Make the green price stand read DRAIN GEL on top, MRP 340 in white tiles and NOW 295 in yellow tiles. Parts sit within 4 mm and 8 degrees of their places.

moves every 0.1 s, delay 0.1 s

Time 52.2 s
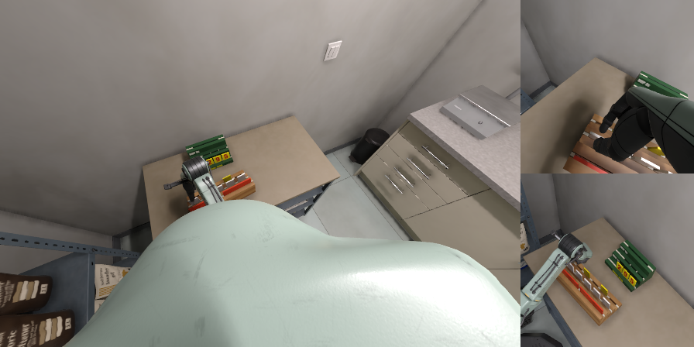C561 R421686326491592463451528582002t524530649i527560647m507543587r488540581e487663259

hold
hold
R500511500501500501500
R500522500
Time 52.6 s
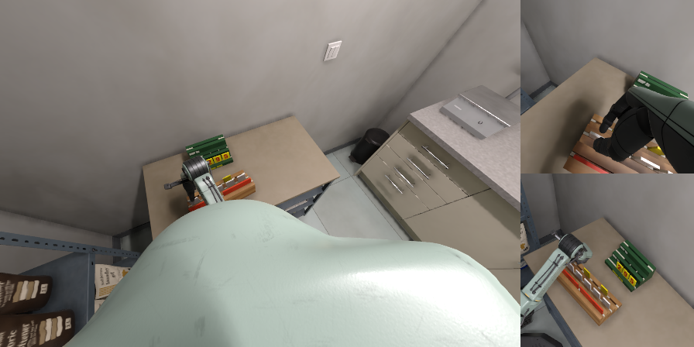C561 R421686326490592463451528582002t524530649i527560647m507543587r488540581e487663259

R500523499
R500518499
R500510500
hold
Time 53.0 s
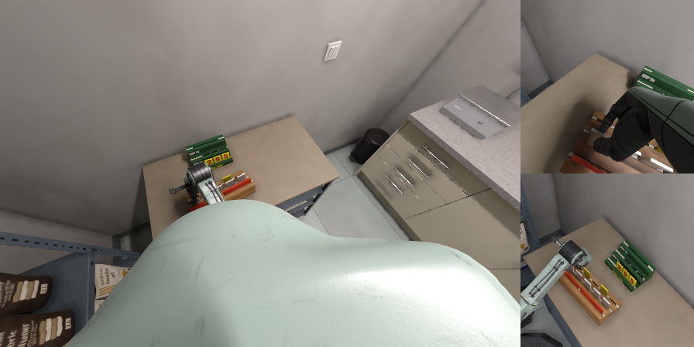C561 R421695326490592463451527583002t524530649i527560647m507543587r488540581e489663255

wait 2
Rt500506499i500497498
Rt500506499
Rt500505500
Ri500497498
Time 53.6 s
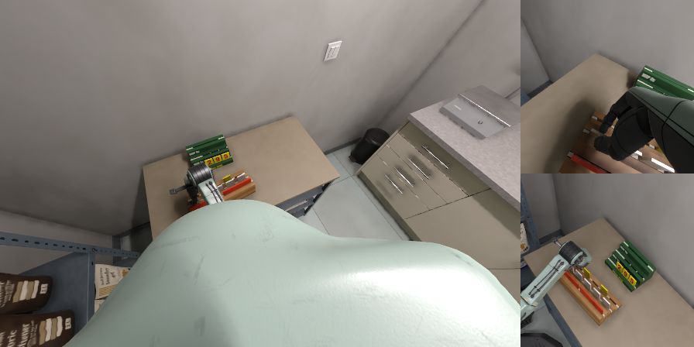C561 R421695326490593464451527583000t524535649i527557645m507543587r488540581e489663255

Rt500504501i500496498
Rt500505500
Rt499506500
Rt500504499
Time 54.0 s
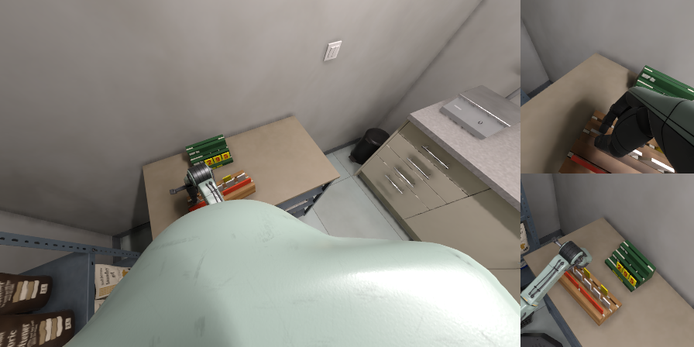C561 R421695326490593464451527583000t524536650i527556645m507543587r488540581e489663255

Rt501502499
Rt501500499
hold
hold
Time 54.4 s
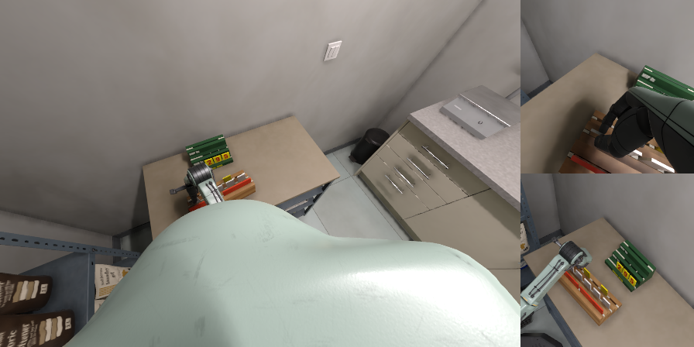C561 R421695326490593464451527583000t524535650i527556645m507543587r488540581e489663255

R500490500t500502499
R500480501500499500500
R499479508500493500500t499503500
R497483516500487499500t499504500
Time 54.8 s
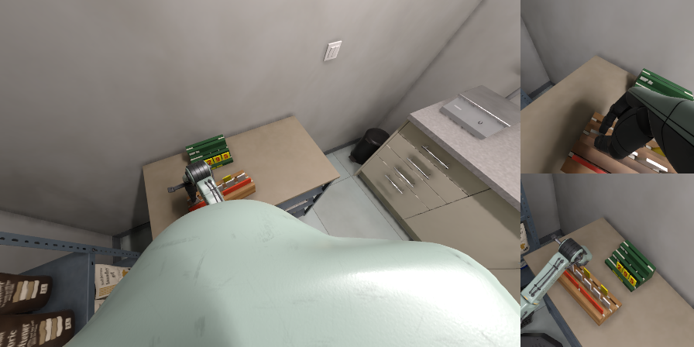C561 R421690326490593464449527582000t524535649i527555644m507543587r488540581e488663256

R496488521500484498500t500506500
R496491522500482497500t502505500
R496493521501481498500
R497494521501481498500
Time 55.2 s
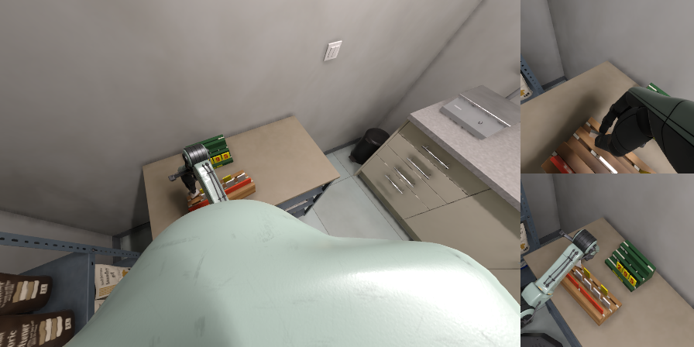C561 R420685336504593463429528564000t524537650i527556645m507543587r488540581e480659272

R497496520501481498500
R497497520501481498500
R497497519501481498500
R497497519500482498500
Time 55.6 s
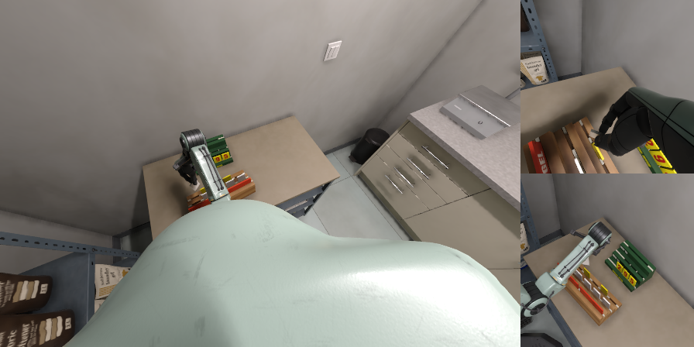C561 R419684344516593467415530544000t524537650i527556645m507543587r488540581e476655282

R497498519500482498500
R498499518501481498500
R498499517501481499500
R498499516501482499500
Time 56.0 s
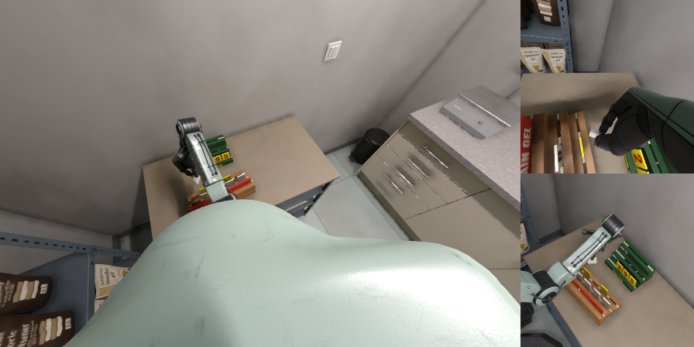C561 R418683353528592473407533518000t524537650i527556645m507543587r488540581e470648293

R498499516501482498500
R498499515501481498500
R498500515501481498500
R499500515500482498500
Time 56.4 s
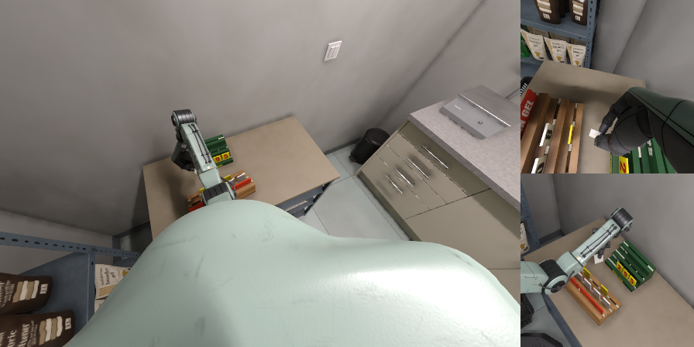C561 R418683360536592483407535491000t524537650i527556645m507543587r488540581e465640302

R499500514500482499500
R499500513501481499500
R500501513501481498500
R500501513501481498500
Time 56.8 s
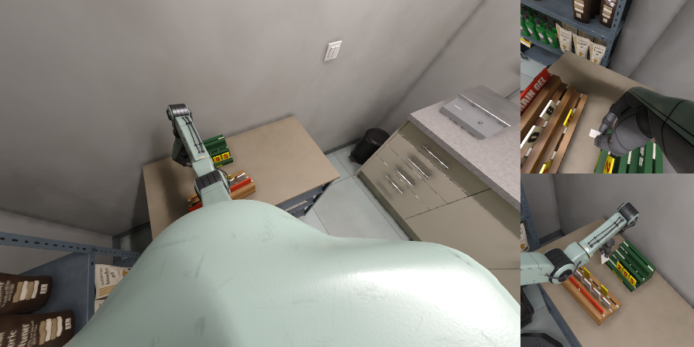C561 R418683367542591495414538465000t524537650i527556645m507543587r488540581e460632309

R500501512501481499500
R500501511500481499500
R501501511500482498500
R501501511501482498500
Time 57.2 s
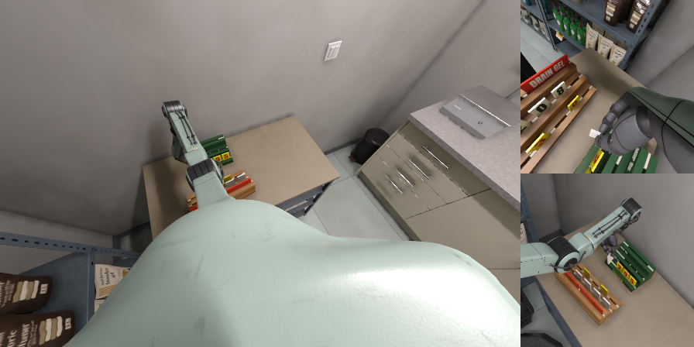C561 R418684372544590507428540442000t524537650i527556645m507543587r488540581e456624315

R501501510501481499500
R501501510501481499500
R501501509500481499500
R502501508500481499500
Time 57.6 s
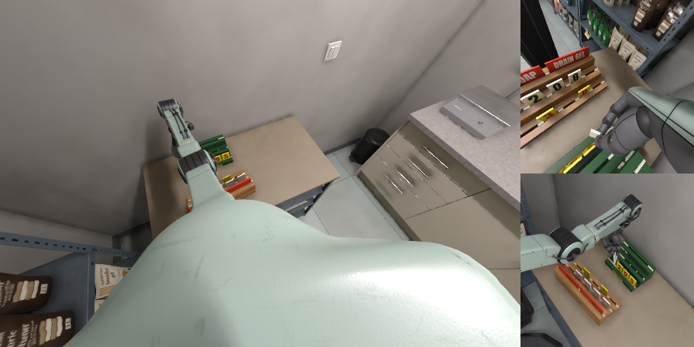C561 R419684378541589521448542425000t524537650i527556645m507543587r488540581e451616318

R502502509501481499500
R503503508501481499500
R503501508501481499500
R503501507501482499500
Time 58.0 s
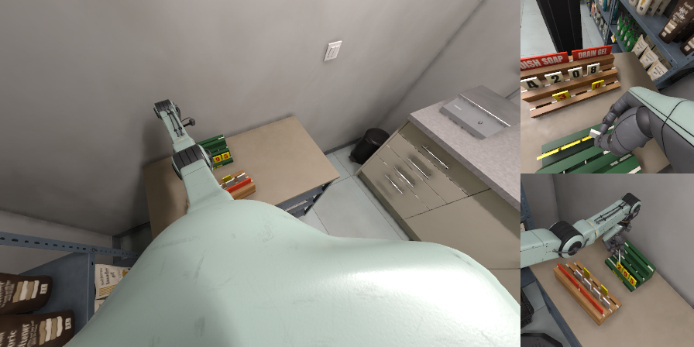C561 R419685382535588532473543414000t524537650i527556645m507543587r488540581e449612320

R503502506501482499500
R504503506501481499500
R504503506501481499500
R504503505501481499500
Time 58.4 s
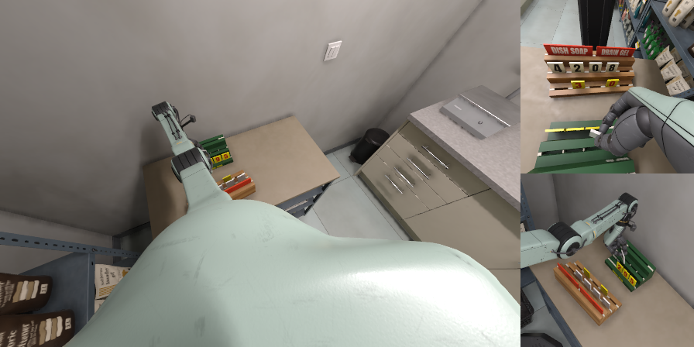C561 R420686385525587542499544410000t524537650i527556645m507543587r488540581e448614318

R504503505502481499500
R505503505502482499500
R505504504502483499500
R504505503502484500500
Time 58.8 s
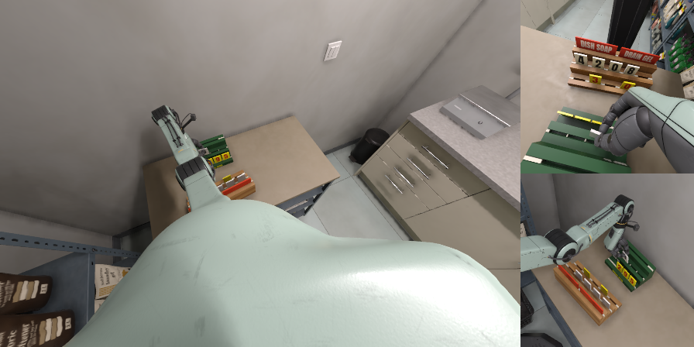C561 R422688388511586550527546416000t524537650i527556645m507543587r488540581e450622313

R503504502501489500500
R501503501
R500502501501499500500
hold
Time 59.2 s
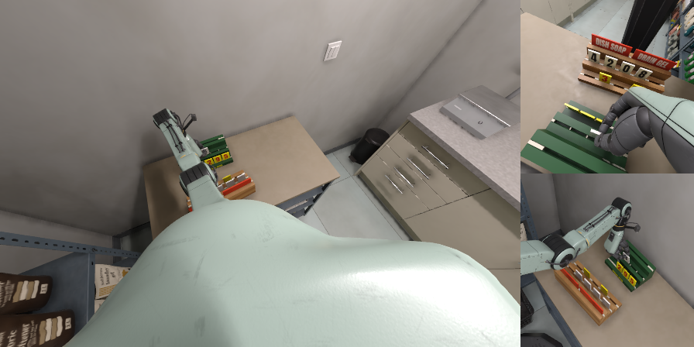C561 R422689389506585552536547419000t524537650i527556645m507543587r488540581e451625311

hold
hold
hold
R499502502500503500500
R497504504500506500500
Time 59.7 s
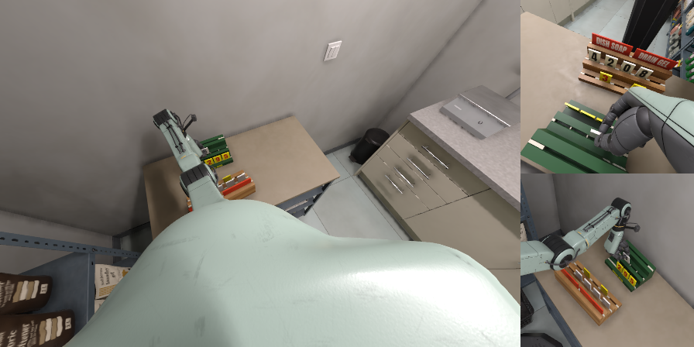C561 R422690389506585552534547419000t524537650i527556645m507543587r488540581e451624312

R498505504500505500500
R499506502
R500506500
R499505501
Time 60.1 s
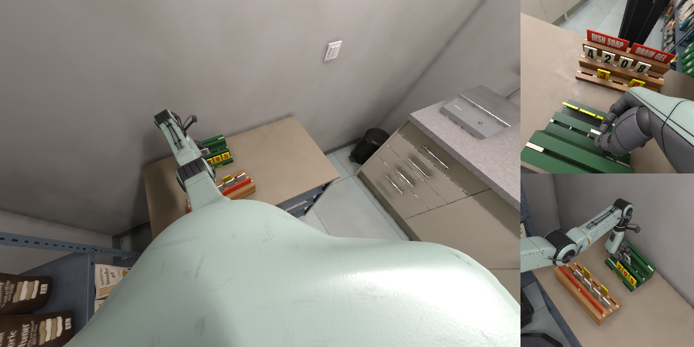C561 R422692390509585552531547417000t524537650i527556645m507543587r488540581e450621313

R499505503
R498505505
R498505505
R498505504
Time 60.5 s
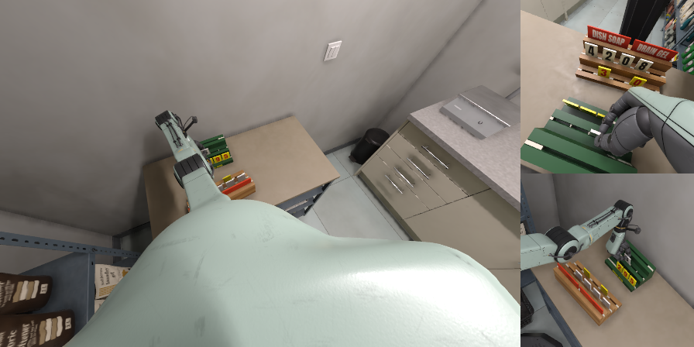C561 R421695392509585552531547418000t524537650i527556645m507543587r488540581e449618315

R499504502
R500502501
hold
R500501500500500501500
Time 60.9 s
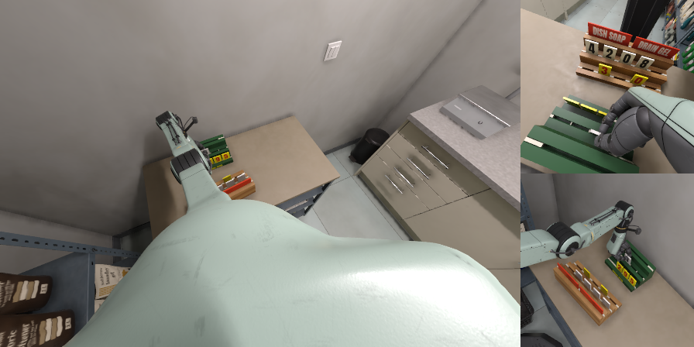C561 R421696393509585552531547418000t524536650i527556645m507543587r488540581e447614318

hold
hold
Rt502494499i500502501
Rt504496499
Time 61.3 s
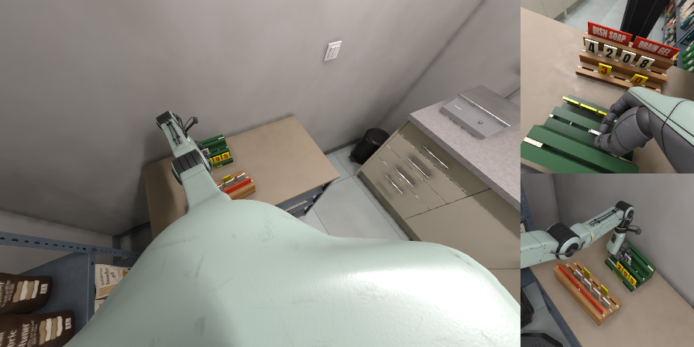C561 R421696393508585552530548418000t524536650i527556645m507543587r488540581e448615317

Rt506497498
Rt502493499i500502501
Rt497493500
Rt496497500
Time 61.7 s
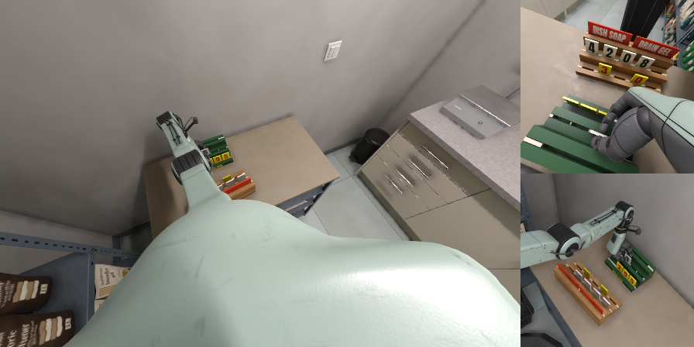C561 R421696392508585552530548418003t529529649i527559646m507543587r488540581e448615317

Rt497502500i500501501
Rt498503500
Rt499503500
hold
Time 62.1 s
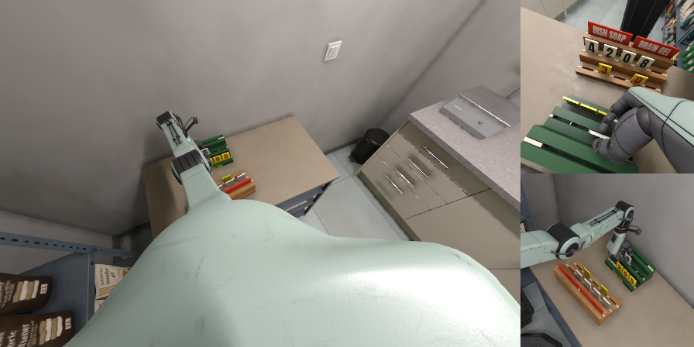C561 R421696393508585552530548418003t524530649i527560647m507543587r488540581e448615317

hold
R500489500500501500500
R501480499500503500500
R505484497499509500500
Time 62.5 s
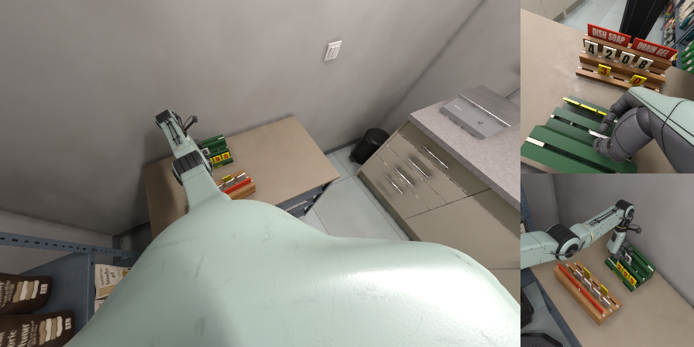C561 R421692392509585552529548417002t524530649i527560647m507543587r488540581e449617316

R508493495499515501500
R509496496499518502500
R509498495498519501500
R509499495498519501500
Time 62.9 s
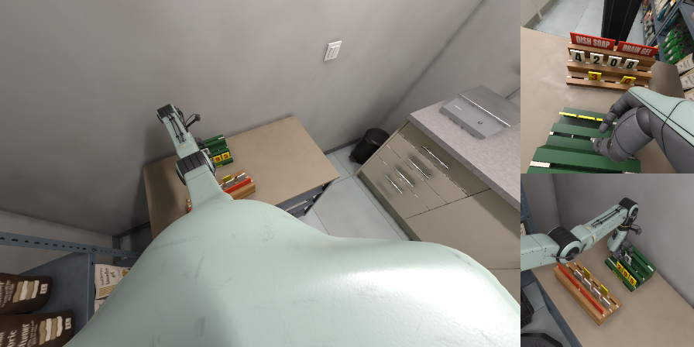C561 R425689390520586547506547412002t524530649i527560647m507543587r488540581e451616318

R509499495498518502500
R509499495498518502500
R510500495498518502500
R510500496498518502500
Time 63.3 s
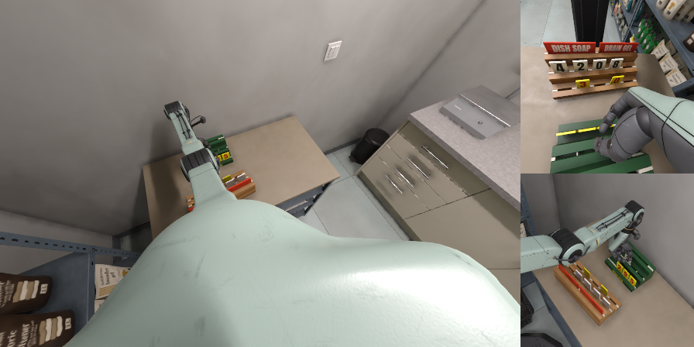C561 R429689388529588539483544412002t524530649i527560647m507543587r488540581e453616320

R509500495498518502500
R510500495498518501500
R510500495498518501500
R510499496498518502500
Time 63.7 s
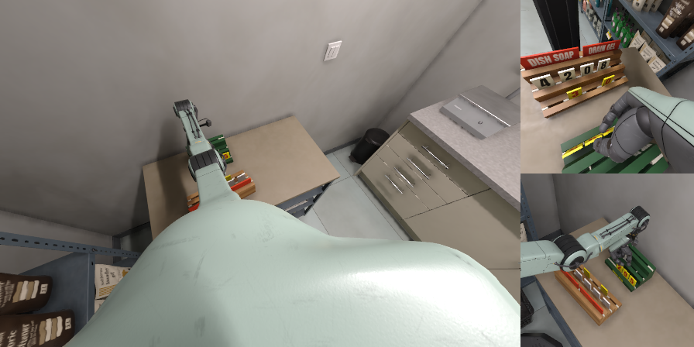C561 R433689385536589527458541419002t524530649i527560647m507543587r488540581e458618320

R511500495498518502500
R511500495498518502500
R511500495498518502500
R511500495498518501500
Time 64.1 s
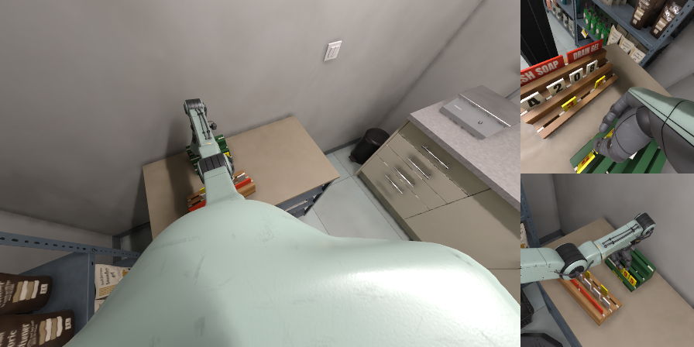C561 R438689383539591514436538433002t524530649i527560647m507543587r488540581e464622320

R511500495498518501500
R511500495498518502500
R512500495498518502500
R512499494498518501500
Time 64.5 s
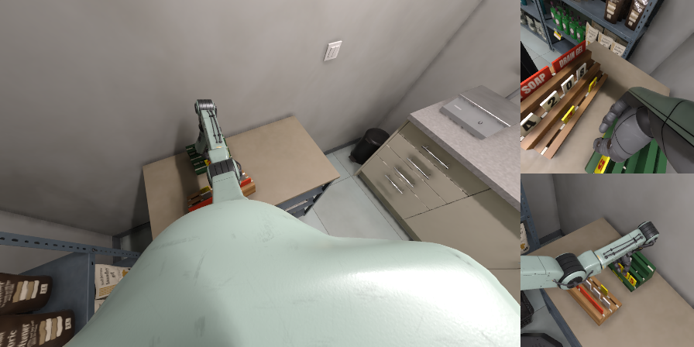C561 R443689380539592500419534452002t524530649i527560647m507543587r488540581e470628318

R512499494498518501500
R512500494498518502500
R512500494498518502500
R512499494498518501500
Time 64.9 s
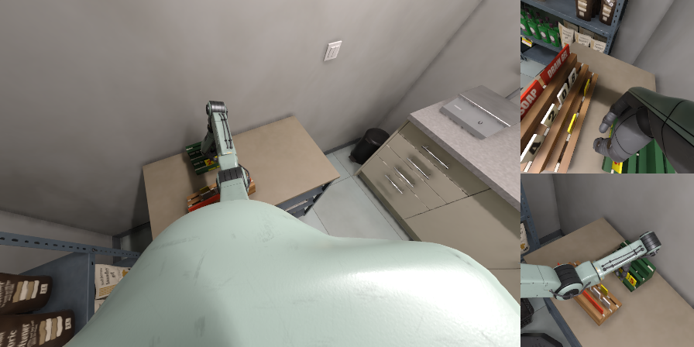C561 R448689376535593487408531475002t524530649i527560647m507543587r488540581e476634314

R513499494498518501500
R513499494498518501500
R514499493498518502500
R514499493498518502500
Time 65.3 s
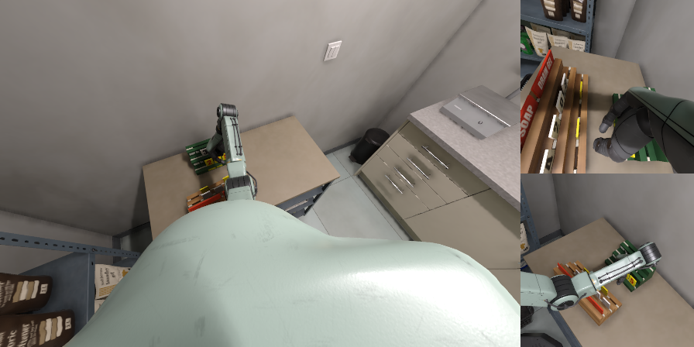C561 R453688373528593476404529501002t524530649i527560647m507543587r488540581e482639309

R514499493498519501500
R514498493497519501500
R514498492497518501500
R514499492498518501500
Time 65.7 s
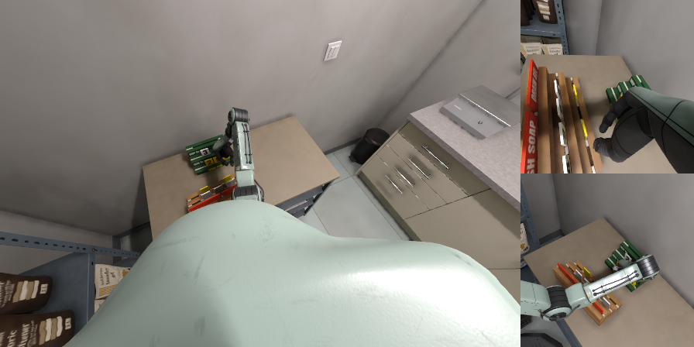C561 R459688370517593466408527527002t524530649i527560647m507543587r488540581e488645303

R514499492498518501500
R515498492498518502500
R515497492498518502500
R515497491497517501500
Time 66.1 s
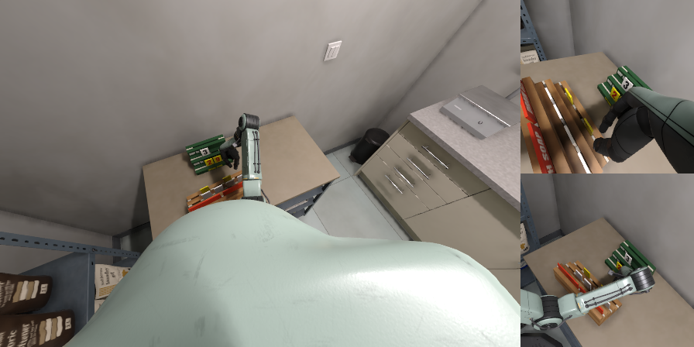C561 R465686365502592460420525554002t524530649i527560647m507543587r488540581e494651293

R516498490497517501500
R516498490498518501500
R516498490498518501500
R516498490498517501500
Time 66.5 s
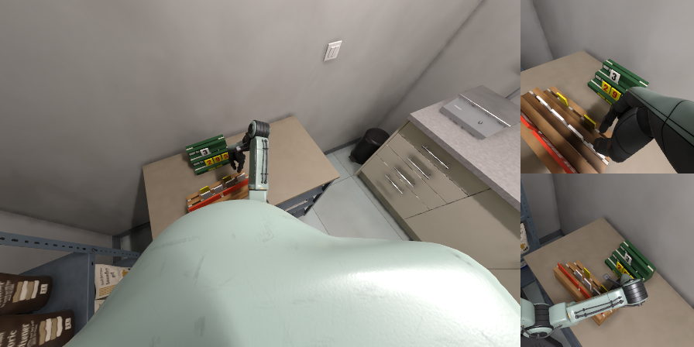C561 R471685362491590458434526571002t524530649i527560647m507543587r488540581e497655287

R514499491498515501500
R509501494498510500500
R504502497
hold
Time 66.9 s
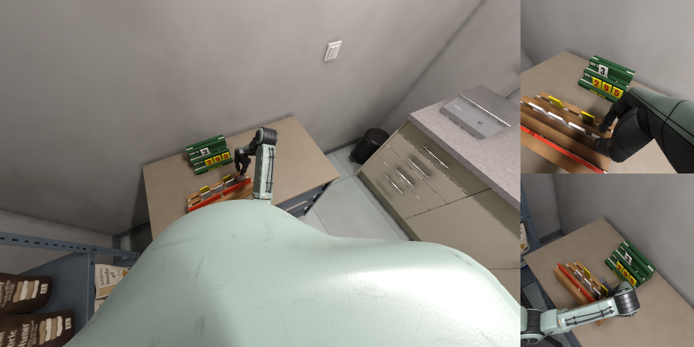C561 R476685358482589459448527581002t524530649i527560647m507543587r488540581e499658280

R500501500500500500500
hold
hold
hold
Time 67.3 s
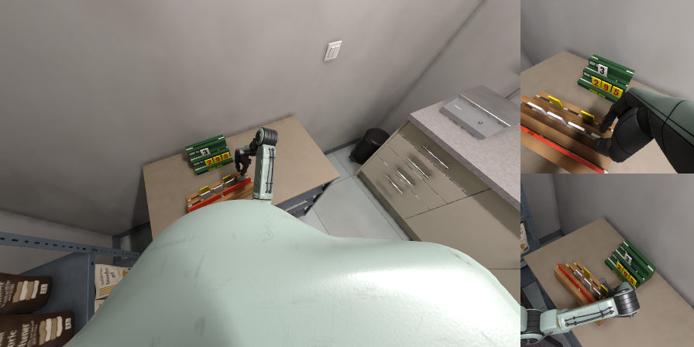C561 R476686358482589458449527581002t524530649i527560647m507543587r488540581e499658279

hold
hold
hold
hold
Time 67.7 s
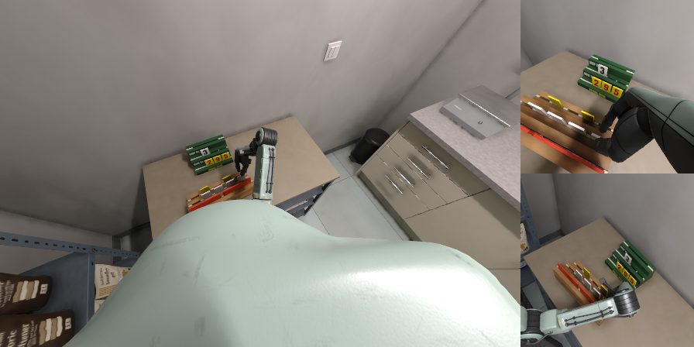C561 R476686358482589458448527581002t524530649i527560647m507543587r488540581e499658279

hold
R500509500
R500517500499500500500
R500518499
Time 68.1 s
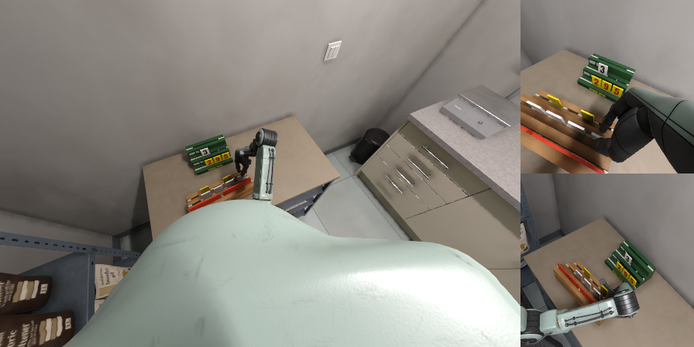C561 R476689358482589458448528581002t524530649i527560647m507543587r488540581e499658279

R500516499
R500514500
R500511500
R500506500
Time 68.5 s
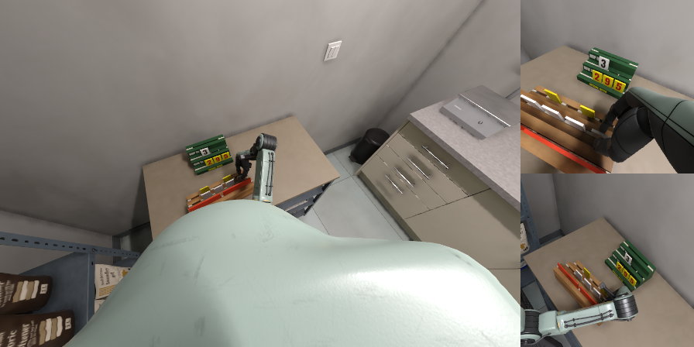C561 R476695358482589457448528581002t524530649i527560647m507543587r488540581e499659277

hold
hold
hold
Rt500506500i500497498
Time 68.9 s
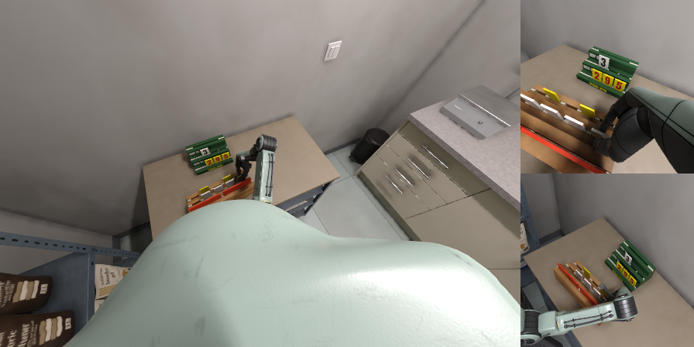C561 R476696358482589458448528581002t524530649i527560647m507543587r488540581e499659277

hold
Ri500497498
Ri500497498
Rt499503500i499496497
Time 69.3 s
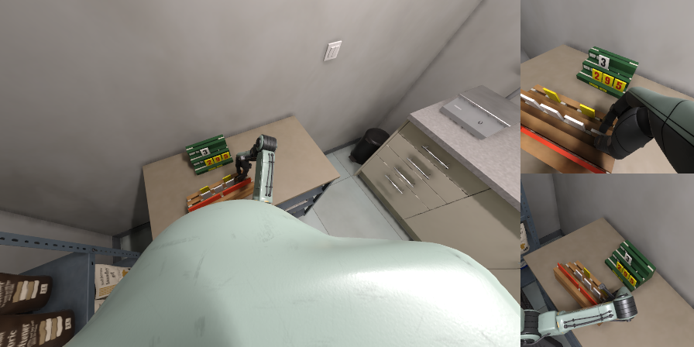C561 R476696358482589458448528581000t525535649i527557645m507543587r488540581e499659277

Rt499505500i499496498
Rt499506500
hold
Rt501504500
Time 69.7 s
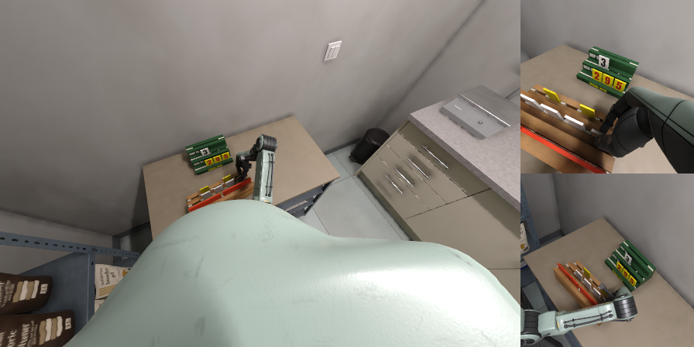C561 R476696358482589458448528581000t524537650i527556644m507543587r488540581e499659277

Rt501502500
hold
hold
R500490500
R498481501500499500500
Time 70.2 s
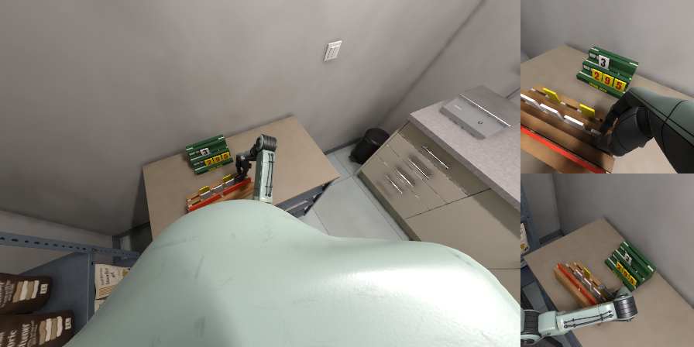C561 R476696358482589458448528581000t524536650i527556644m507543587r488540581e499659277

R493482508501493499500
R487489514501487498500
R484494517501483498500
R483497516501481498500
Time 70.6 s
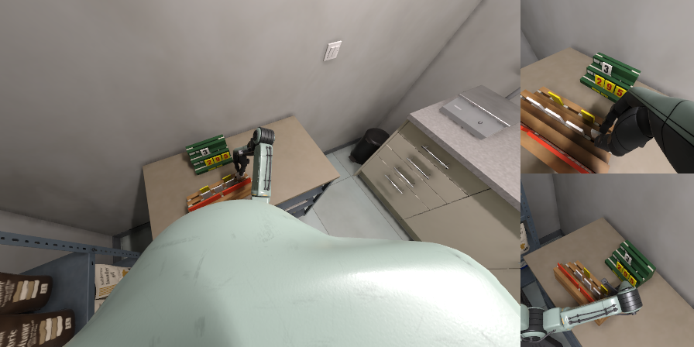C561 R473689361488590457441528576000t524536650i527556644m507543587r488540581e498656284

R484498515501481498500
R485497514501482498500
R486497513502482498500
R486497513502481498500
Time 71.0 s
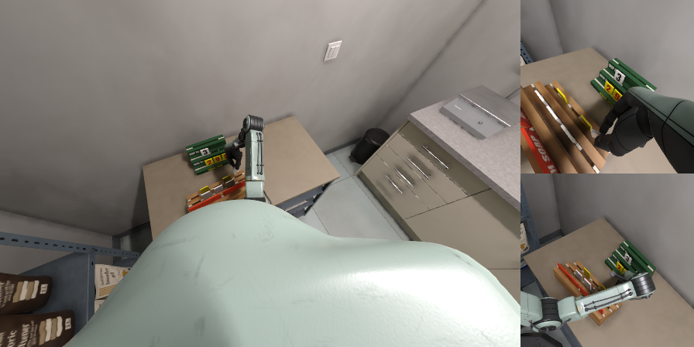C561 R467688368503590457423530556000t524536650i527556644m507543587r488540581e494650296

R486498512501481498500
R486498511501482498500
R487498510502482498500
R488497510502481499500
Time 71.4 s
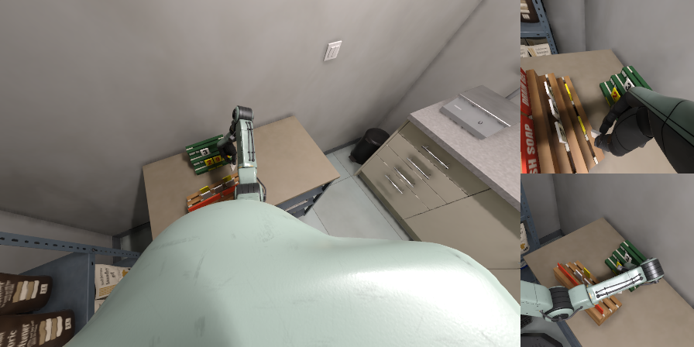C561 R462687373518590461411532533000t524536650i527556644m507543587r488540581e489643306

R488498509501481498500
R489498509501482498500
R489498508502482498500
R489498508502481498500
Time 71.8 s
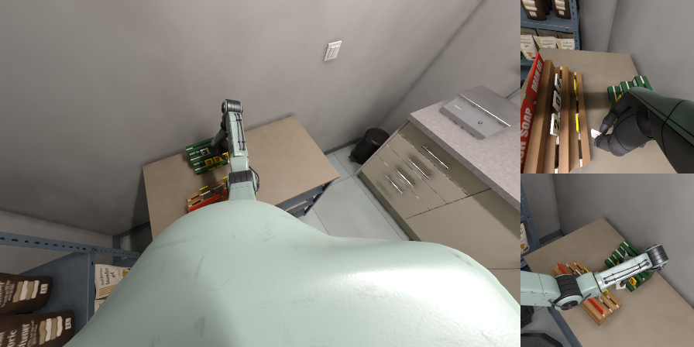C561 R457687378530590470406534506000t524536650i527556644m507543587r488540581e484635314

R489499507501481498500
R490498506501482498500
R490498506501482498500
R490499506501481498500
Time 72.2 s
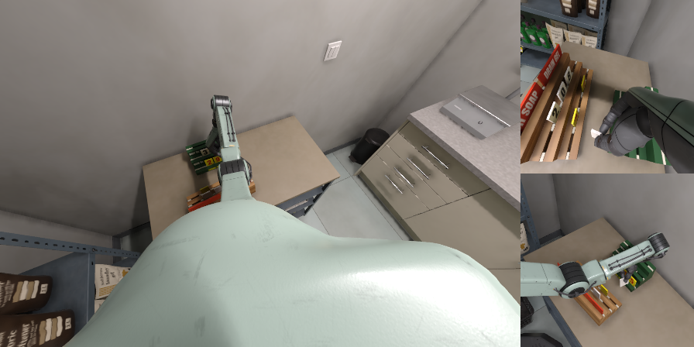C561 R453686381540590482409537480000t524536650i527556644m507543587r488540581e477628320

R491499505501481498500
R491499505502481498500
R491499505502481498500
R492499504501482497500
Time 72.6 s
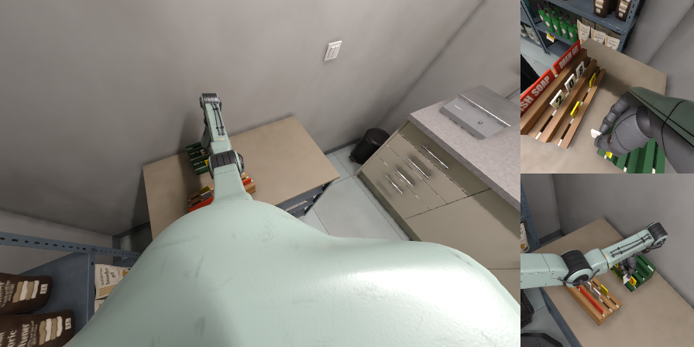C561 R449686385546588496420540456000t524536650i527556644m507543587r488540581e471622323

R492498504501482497500
R493499504501481498500
R493499504501481498500
R493500503501481498500
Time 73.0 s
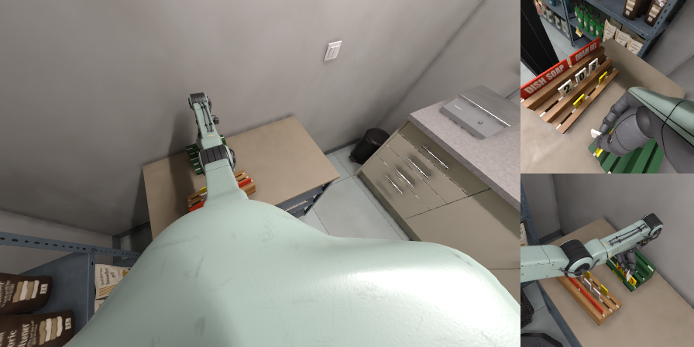C561 R446685387549587511437544436000t524536650i527556644m507543587r488540581e465617325

R493500503501482498500
R494500503501482498500
R494500503500481497500
R495500502500481497500
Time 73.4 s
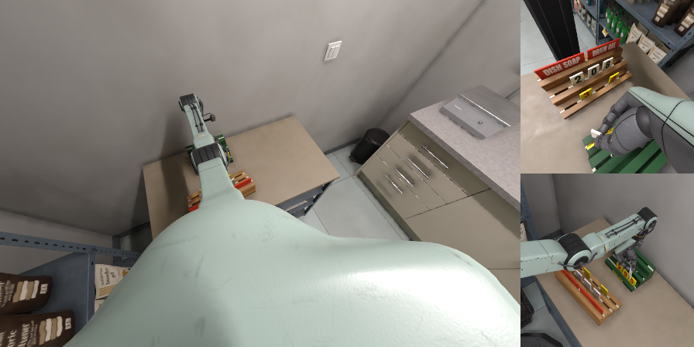C561 R443685389546585526459546421000t524536650i527556644m507543587r488540581e460615324

R494500502501481498500
R495501502501482498500
R495501503501482498500
R495502502501481498500
